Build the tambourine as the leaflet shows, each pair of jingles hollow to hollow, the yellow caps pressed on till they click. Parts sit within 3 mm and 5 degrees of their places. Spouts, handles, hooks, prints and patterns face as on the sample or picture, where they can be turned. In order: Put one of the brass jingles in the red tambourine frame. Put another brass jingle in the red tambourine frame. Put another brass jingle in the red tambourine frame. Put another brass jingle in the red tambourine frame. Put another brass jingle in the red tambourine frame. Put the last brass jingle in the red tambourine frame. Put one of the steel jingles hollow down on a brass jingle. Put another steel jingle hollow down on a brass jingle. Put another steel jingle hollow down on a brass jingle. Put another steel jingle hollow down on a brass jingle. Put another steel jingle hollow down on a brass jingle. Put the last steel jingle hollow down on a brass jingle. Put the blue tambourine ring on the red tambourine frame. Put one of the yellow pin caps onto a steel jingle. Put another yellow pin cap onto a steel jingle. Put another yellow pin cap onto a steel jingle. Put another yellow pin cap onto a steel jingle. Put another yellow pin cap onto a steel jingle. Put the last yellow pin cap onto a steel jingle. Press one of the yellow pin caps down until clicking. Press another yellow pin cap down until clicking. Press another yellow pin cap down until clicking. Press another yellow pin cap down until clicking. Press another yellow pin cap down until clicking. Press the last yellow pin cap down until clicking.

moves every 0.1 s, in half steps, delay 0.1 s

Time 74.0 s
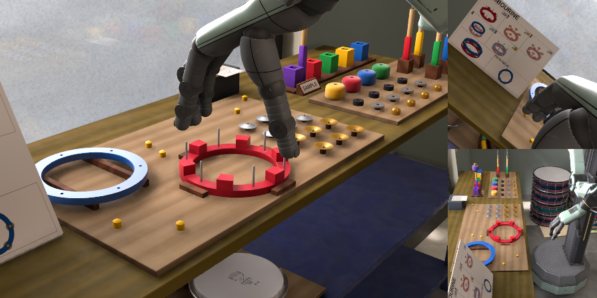C523 R504557408500600500420500560116t519487648i527625649m505626650r484626645e587529452

hold
Rm500498500
Ri497500500m500477498r500488501
Ri495500500m501448482r500451492
Ri493500499m502436455r502430465
Rm502455450r503442438
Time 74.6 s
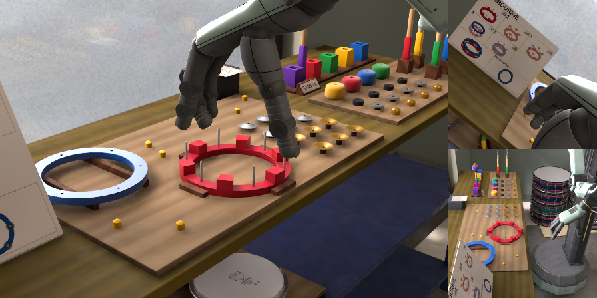C523 R504557408500600500420500560105t519487648i524625649m505598646r484606646e587529452

Rm502481465r503474446
Rm501496487r501495471
Rm500498492
Ri500501500m500500494
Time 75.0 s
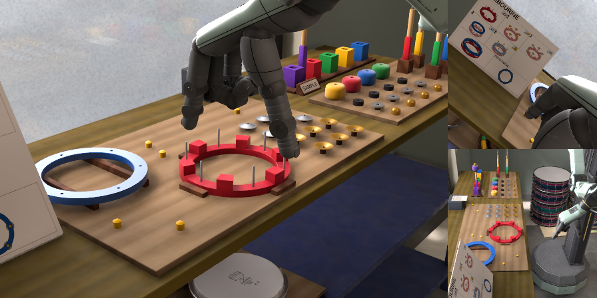C523 R504557408500600500420500560081t520487647i520621650m508553595r486549582e587529452

R496500515500500498500t500503501i500497500m500500496r500500499
R490502535500498496500t500507501i500493500
R481504563497496494500t500510501i500491500
R471506586497496490500t500511500i500491500
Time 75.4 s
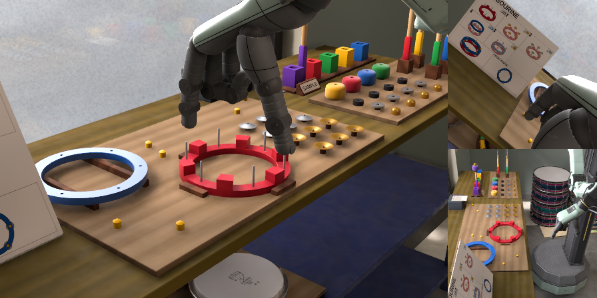C523 R503557412501600500420501560076t520490648i520617650m508553590r487548580e586530455

R469508602497496488500t500510500i500490500
R472508606496494486500t500510500i500490498
R480508607496492486500t500510500i500489492
R484506606495492491500t500510495i501490486
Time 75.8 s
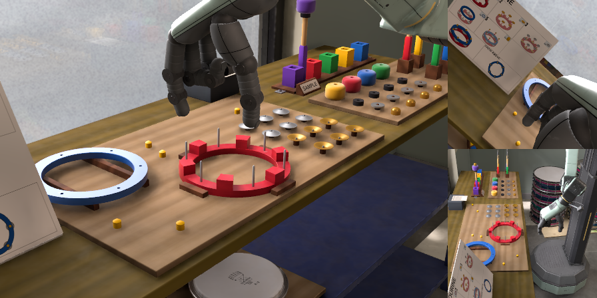C523 R497559433510599497418510556055t520504649i520603650m508553590r487548580e582536467

R490508608495492492500t501511488i502491484
R496508609495492492500t501510484i501497492
R500508609495492492500t501505489i501497494
R506508608495492492500t501505491i500498498
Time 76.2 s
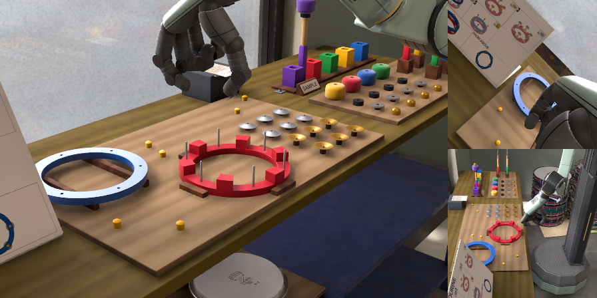C523 R495561456517598494415517550034t521519638i522591633m508553590r487548580e580542481

R512508607495490494500t500503499i500497499m500500499
R518508607494490497500t500509497i501492497m500500497r500500497
R524508606494490499500t500501498i500500499m500499500r501500500
R530508603496490498500m500500501r500500501
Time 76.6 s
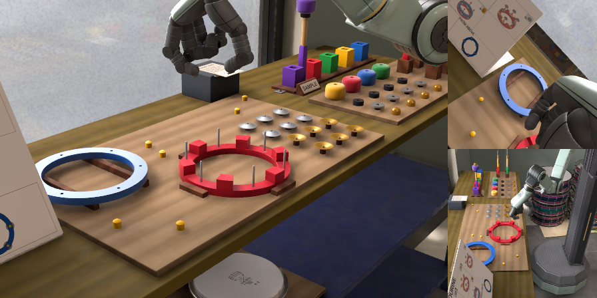C523 R498563480521597491413523543026t521525631i522586630m508553589r487548579e583548495

R535508601496490500500
R539508600496490502500
R545510598496488502500
R551510595498488502500
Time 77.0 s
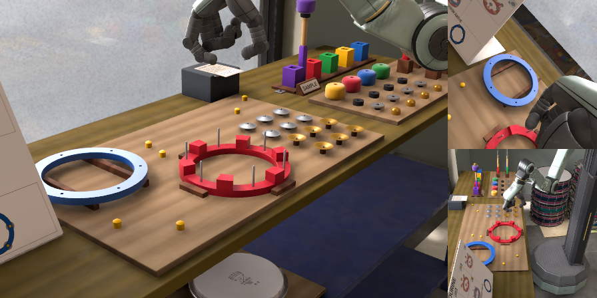C523 R505564503521597489409523535028t522524629i522588630m508553590r487548580e590555508

R557508592498488504500
R562508588499488506500
R568510583501488508500
R573510578501488508500
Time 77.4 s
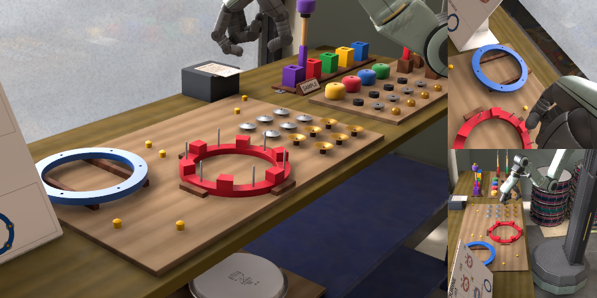C523 R518566523518598489405520526028t522524629i522589630m508553590r487548580e602560517

R579510574503486510500
R584510567505486511500
R589512560508486513500
R592512552510486515500
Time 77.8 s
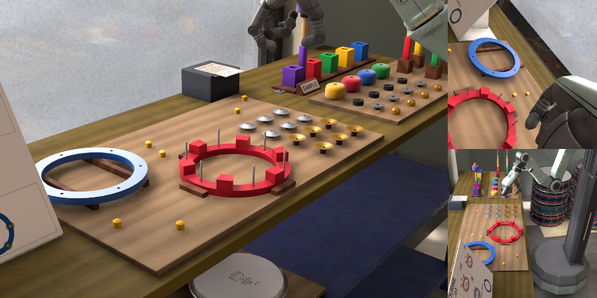C523 R535568540510599492402511516028t522524629i522589630m508553590r487548580e619566520

R581510541510488513500
R561508527507492507500
R536506516504496504500
R513504507
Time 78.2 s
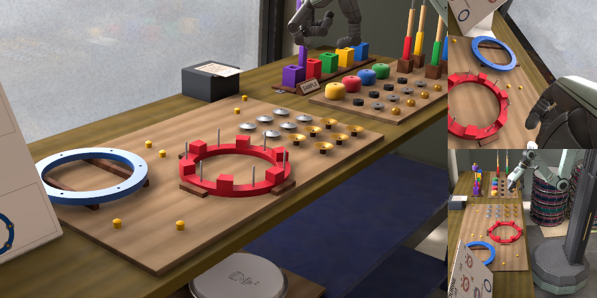C523 R552570549500600499400500507028t522524629i522589630m508553590r487548580e637568515

hold
hold
hold
R500504500
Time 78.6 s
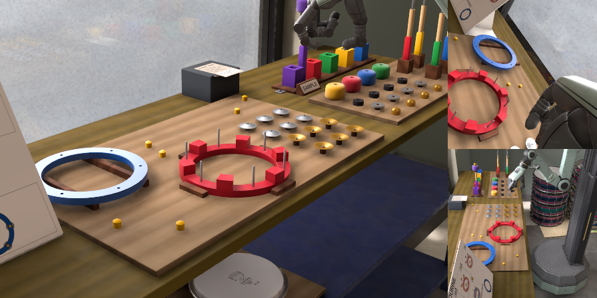C523 R554571550500600500400500507028t522524629i522589630m508553590r487548580e638568514

R500514500e500514500
R500528500e498532502
R500542500e500542500
R498550500e506542495
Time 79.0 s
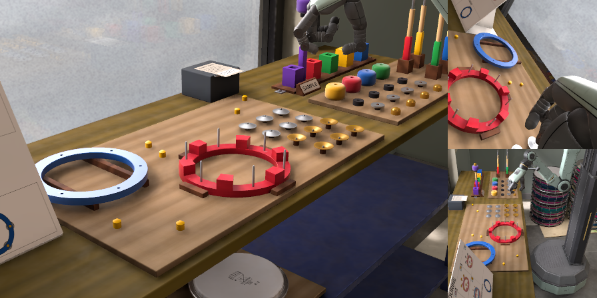C523 R554575550500600500400500507028t522524629i522589630m508553590r487548580e638572514

R500550500e506540495
R502542500e502540498
R500538500e500540500
R500538500e500540500
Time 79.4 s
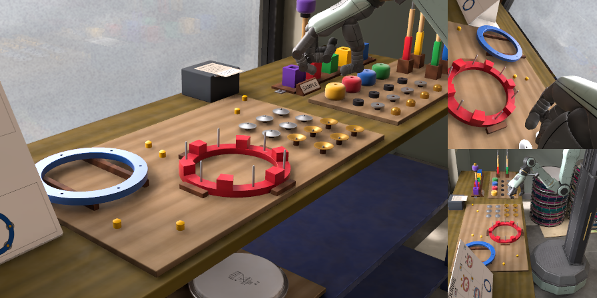C523 R554585550500600500400500507028t522524629i522589630m508553590r487548580e639581513

R500538500e500540500
R500540500e500540500
R500540500e500540500
R500540500e500540500
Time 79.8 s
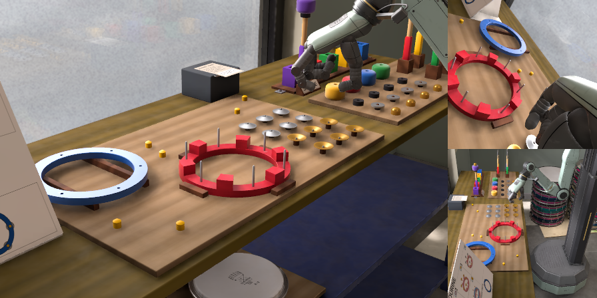C523 R554594550500600500400500507028t522524629i522589630m508553590r487548580e639590513

R500536500e498540500
R500528500e492540505
R500514500e492528505
R500504500
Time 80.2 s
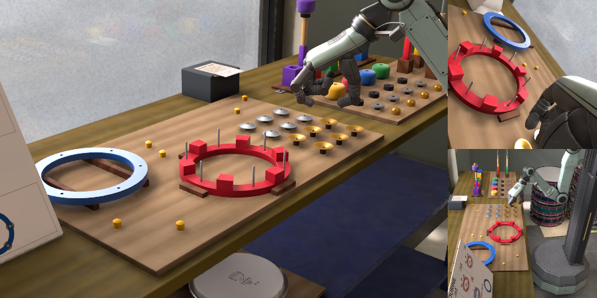C523 R554602550500600500400500507028t522524629i522589630m508553590r487548580e638598514

hold
hold
hold
R500504500
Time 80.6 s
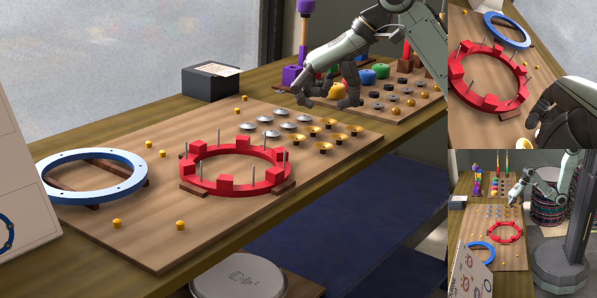C523 R554602550500600500400500507028t522524629i522589630m508553590r487548580e638600514

R500520504
R501544506502502500500
R501574506
R503594506502502500500
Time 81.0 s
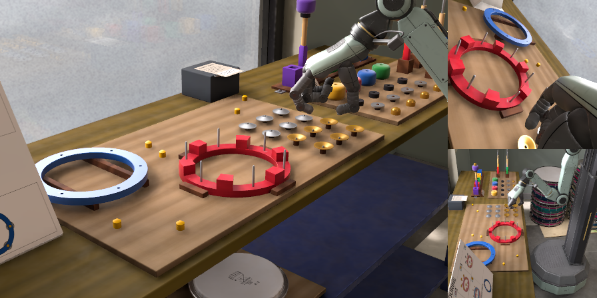C523 R554607551500600500400500508028t522524629i522589630m508553590r487548580e641600512

R503582506
R502556502500502502500
R500528500
hold
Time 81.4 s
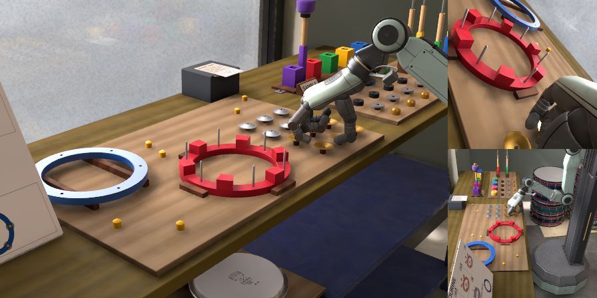C523 R554624552500600500400500509028t522524629i522589630m508553590r487548580e648599507

hold
hold
Rt500503500i500497501
Rt501505500i501496501
Ri501495500
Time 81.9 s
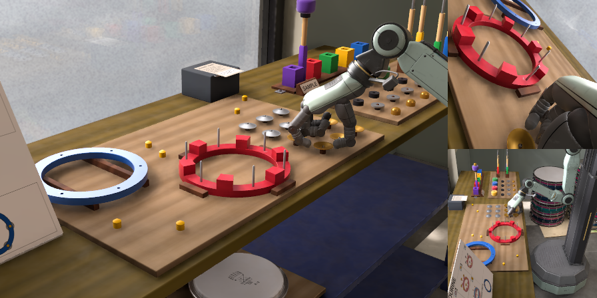C523 R554625552500600500400500509026t522525629i522587630m508553590r487548580e649599506

Rt501500500i500495500
Rt500498500i500495500
Rt500501499i500499499r500500499
Rt500504499i501498499m500500496r500500497
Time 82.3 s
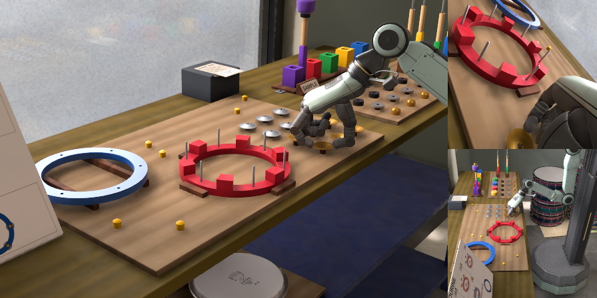C523 R554625552500600500400500509023t522525629i523582631m508553590r487548580e649599506

Rt500505499r500500496
R500498500i501497499m500500496r500500496
R500492500t500503500i500496499m500500496r500500497
R500480500m500500496r500500497
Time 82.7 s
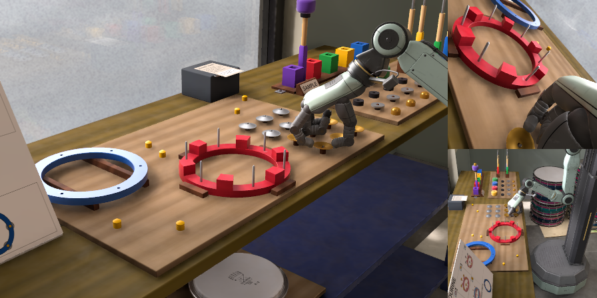C523 R554624552500600500400500509020t522528628i523582630m508553585r487548575e649599506

R498468500t500504499m500500496r500500497
R477460496500494500500i501496499m500500496r500501497
R445462490500486498500m500500496r500501497
R420468487500480498500m500501497r500501497
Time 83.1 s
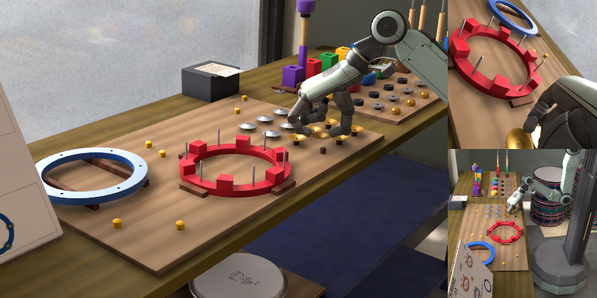C523 R551617551500600501400500506019t523529629i523582630m508553580r487549572e645600509

R412474486500476500500
R414480485498474500500r500501498
R424486486498474500500
R436492489500480502500
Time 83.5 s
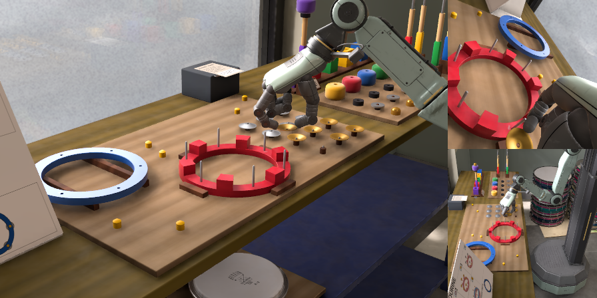C523 R532612548501600500401501487020t523529629i523582631m508554577r487550569e627598520

R451502491
R467506494
hold
hold
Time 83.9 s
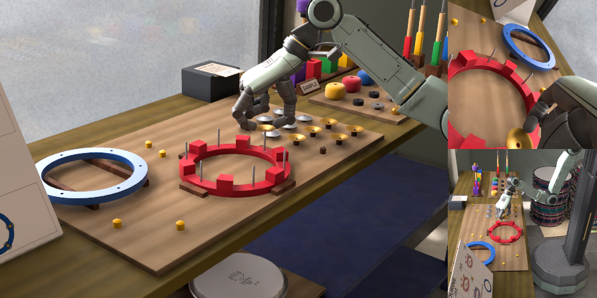C523 R522612547501600501402501481020t523529629i523582631m508554577r487551568e618596523

hold
hold
R500506502
R502514504
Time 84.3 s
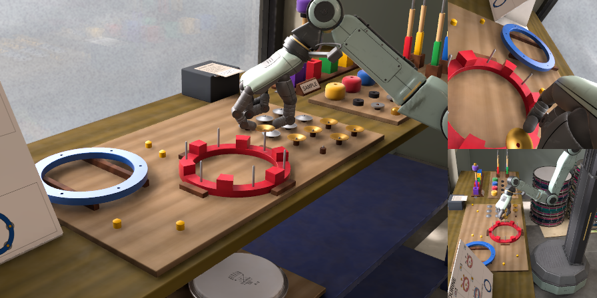C523 R522612547500600501402500481020t523529629i523582631m508554577r487551568e618596523

R502530502
R500544500
R500544500
R500534500
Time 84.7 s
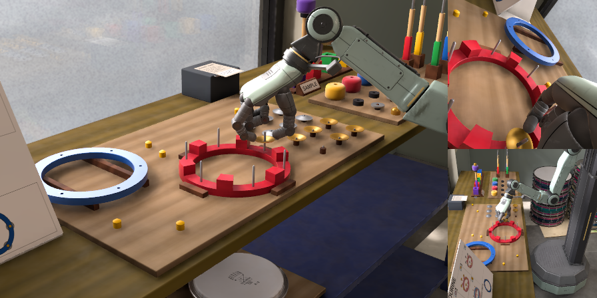C523 R523620547500600501402501481020t523529629i523582631m508554577r487551568e621597522

R500518500
hold
R502500500
hold
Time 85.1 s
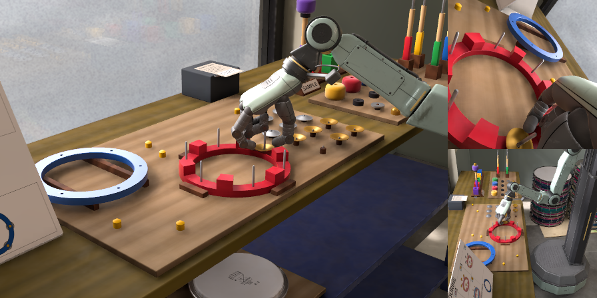C523 R523623547500600501402500481020t523529629i523582631m508554577r487551568e622597521

R500500500i500496499r500501500
Rt500501500i500499500r500501500
R500502500t500499500i500501500r500499500
R500502500r500499500
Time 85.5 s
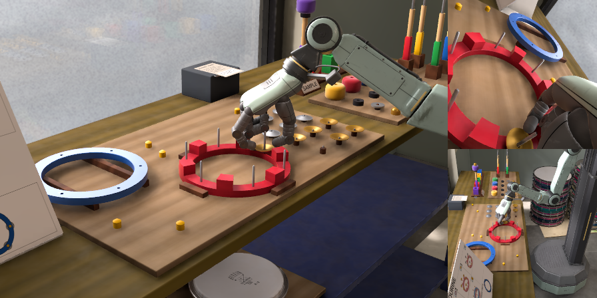C523 R523623547500600501402500481020t523529629i523582631m508554577r487551568e623597521

Rt500498500i500501500
Rt500498500i500502500
R500496500t500497500i500503500
R500480500t499496500i499506500m500499504r500499503
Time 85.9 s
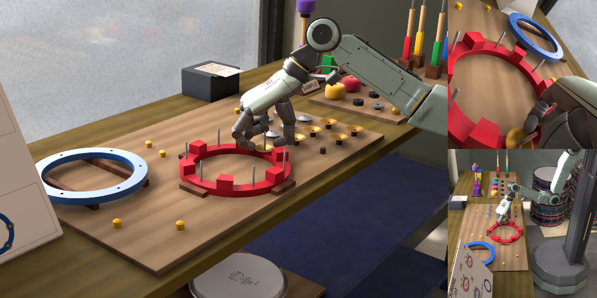C523 R523623547500600501402500481023t523527629i523584631m508554577r487550568e623597521

R502464504m500499507r500499506
R516458514500504500500m500499509r500498507
R531462527498512500500m500500507r500499507
R542482536498522500500m500500505r500500505
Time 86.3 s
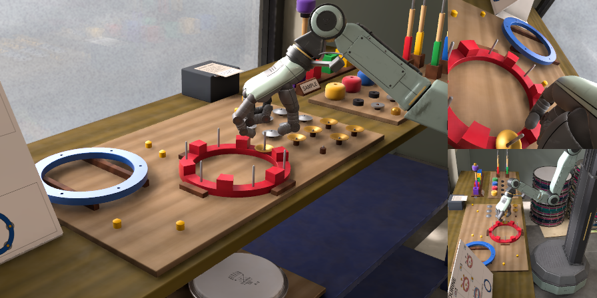C523 R525616549500600501401500484028t522524629i522589631m508552586r487548575e622597522

R545504539500528500500
R545516539500532498500r500500502
R542520538500532498500
R540526536502524500500
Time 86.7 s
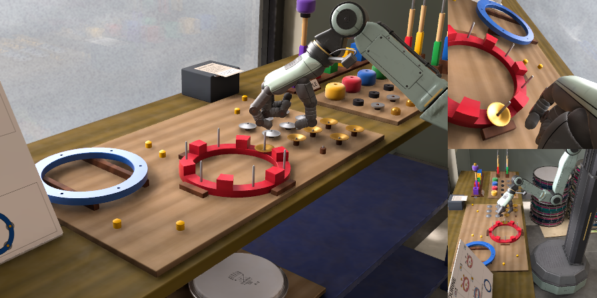C523 R535616558500600499400500506029t522524629i522589631m508552589r487548579e628599520

R536530532502516500500
R524534519
R509532507
R500518500
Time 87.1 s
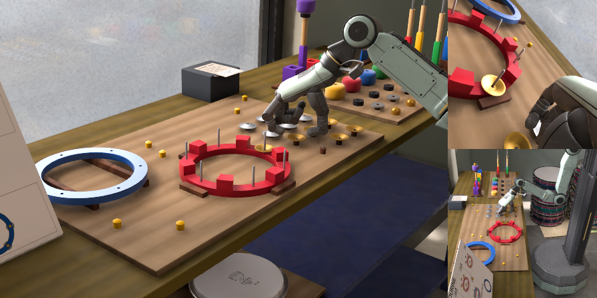C523 R541623563500600500401500516029t522524629i522589631m508552589r487548580e635599516

hold
R500500500
hold
Rt501502500i500499500
Rt500505500i500496500
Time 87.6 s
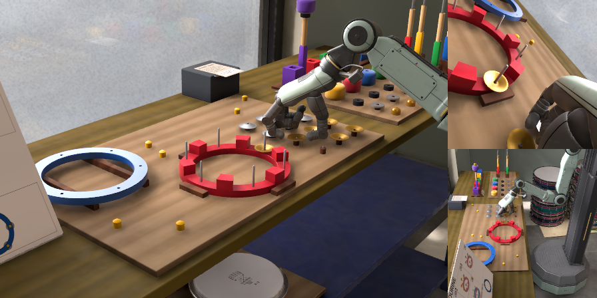C523 R541625563500600500401500515029t522524629i522589631m508552589r487548580e636600516

hold
Rt500504500i501495500
Rt501498500i501495500
Ri501495500
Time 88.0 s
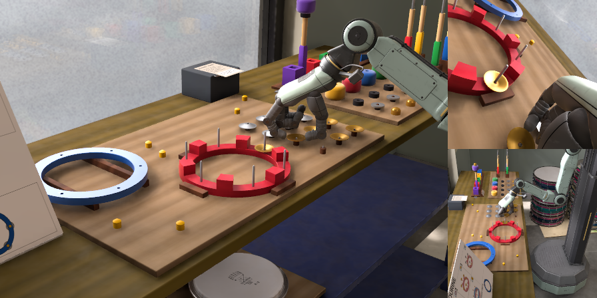C523 R541625563500600500401500515022t522527629i523584631m508552589r487548580e636600516

Rt500500499i500499499
Rt500505499i500499499m500500498r500500498
Ri500498499m500500496r500500496
R500494500t500505499i500496499
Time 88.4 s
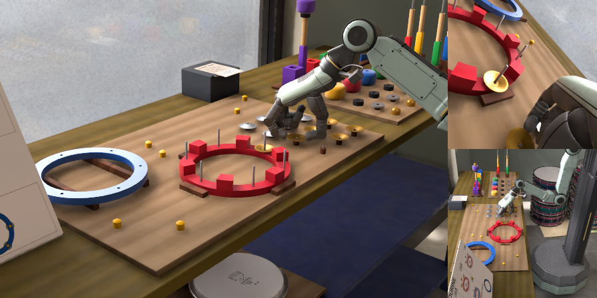C523 R541625563500600500401500515022t522527629i523583630m508552588r487548578e636600516

R498488500m500500496r500500496
R494472499t500504499m500500496r500500497
R485458496500502500500i500496499m500500496r500500497
R460460488500512500500i501496499m500500496r500501497
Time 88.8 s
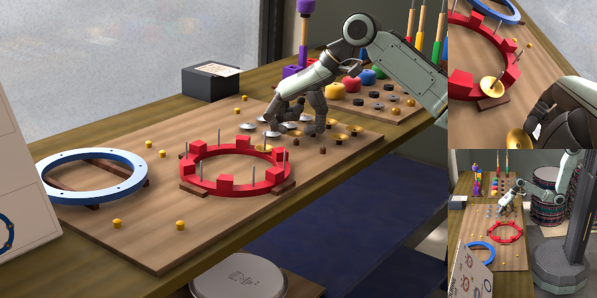C523 R540620563500600500401500516019t522529629i523582630m508553583r487548574e635599517

R433472479500522500500
R415478475500530500500m500501498r500501498
R406482472500534500500
R406484472500536500500
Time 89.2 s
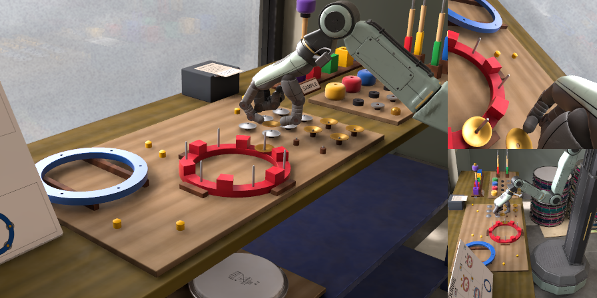C523 R525614559500600500406500534019t522529629i523582631m508553579r487550571e625598520

R413484476500536502500
R427488478502532502500
R439494481502526502500
R446500484500516502500
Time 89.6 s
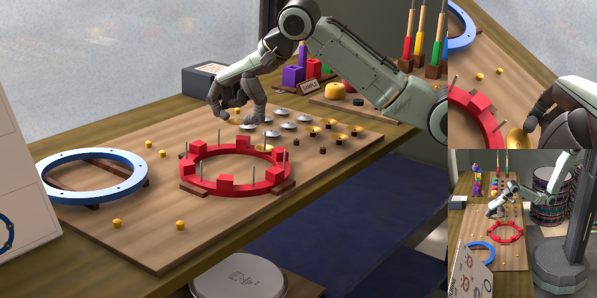C523 R507611553501600500417500556020t522529629i523582631m508553579r487550570e609594521

R454506487
R473506493
hold
hold
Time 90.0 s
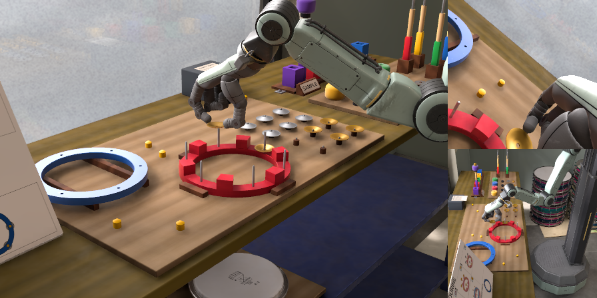C523 R499612551500600500420500560020t522529629i523582631m508553579r487550570e602591520

hold
R504500502
R506502503
R506502501
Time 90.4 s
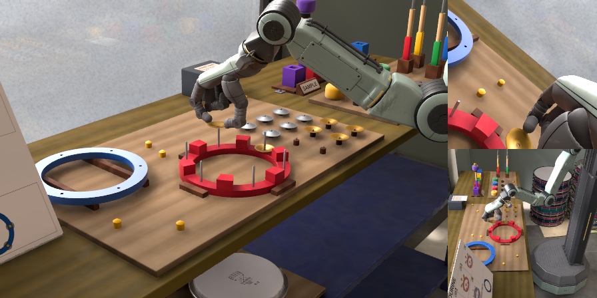C523 R499612551500600500420500560020t522529629i523582631m508553579r487550570e602591520

hold
R500498500
hold
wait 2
R500506500
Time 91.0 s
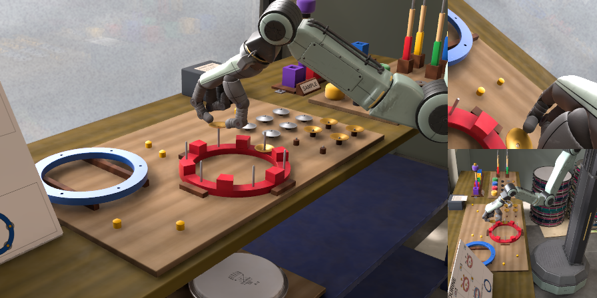C523 R500612551500600500420500560020t522529629i523582631m508553579r487550570e603592520

R500516500
R500532500
R500542502
R500540502
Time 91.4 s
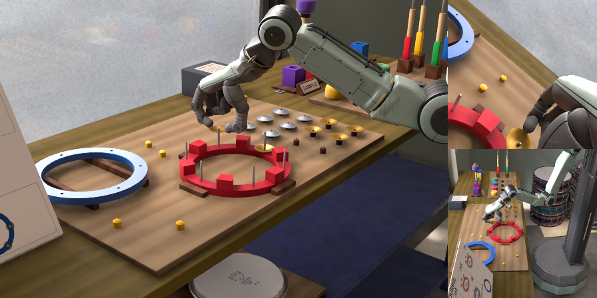C523 R500616551500600500420500560020t522529629i523582631m508553579r487550570e604592520

R500532500
R500518500
hold
hold
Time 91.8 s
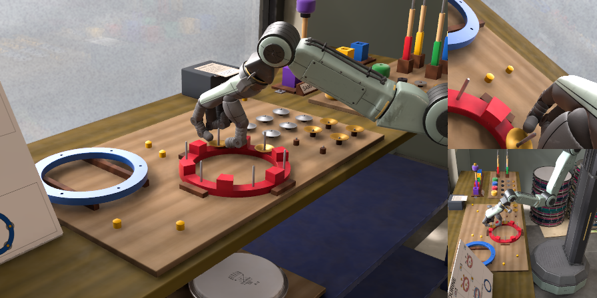C523 R500623552500600500420500560020t522529629i523582631m508553579r487550570e606593519

hold
R500500500t500501500i500497499
R500502500t499500500i500499500
Rt500499500i500501500
hold
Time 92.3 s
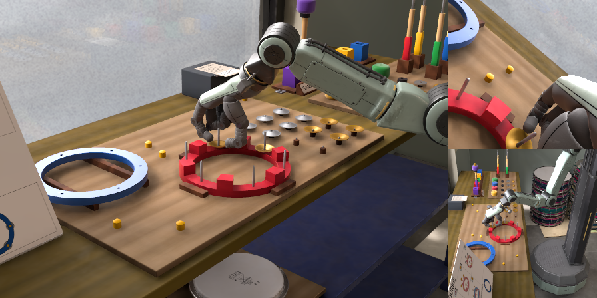C523 R500623552500600500420500560020t522529629i523582631m508553579r487550570e607593519

Rt500498500i500502500
R500496500i500502500
R502480500t500495500i499506500m500499503r500499502
R506460501m500499506r500499506
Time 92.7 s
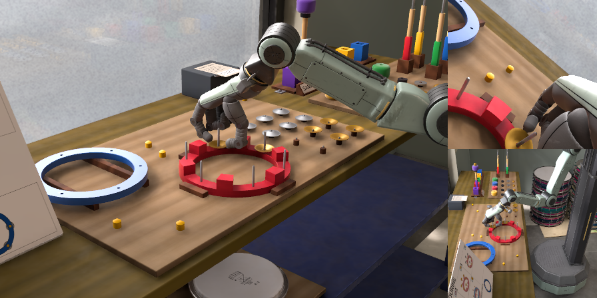C523 R500623552500600500420500560022t522527629i523584631m508553579r487550570e607593519

R531452507m500500507r500499507
R560456511500496498500m500500506r500500506
R572474514500484498500m500500505
R574496514500474500500i500500499r500500502
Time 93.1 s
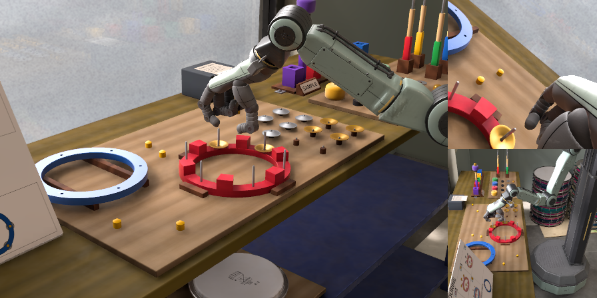C523 R507614553500600500419500559029t522523629i522589631m508553586r487548577e609594520

R584508517500472500500
R595512520500474498500
R601514521500474498500
R601514521498476498500
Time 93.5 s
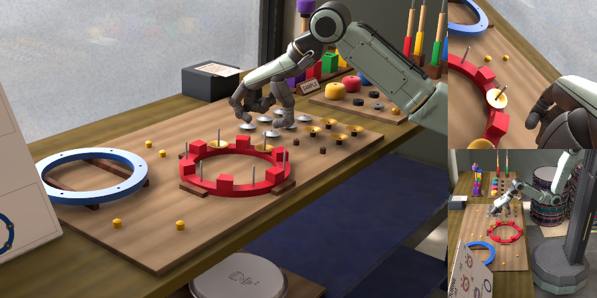C523 R525614556499600501409499542029t522523629i522589630m508552589r487548579e625598519

R599512521498476498500
R597512519500474498500
R584512517500472498500
R572512514500472498500
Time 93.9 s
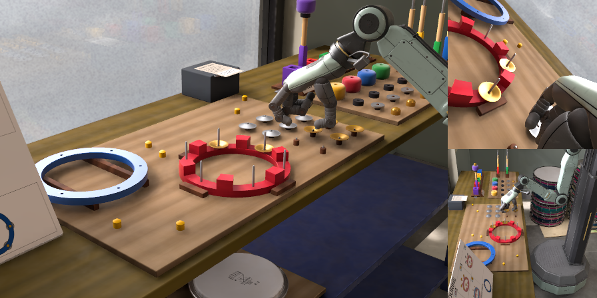C523 R547617561499600500403499523029t522523629i522589630m508552589r487548579e639600513

R568518517500480498500
R568524515
R545528509
R517530504
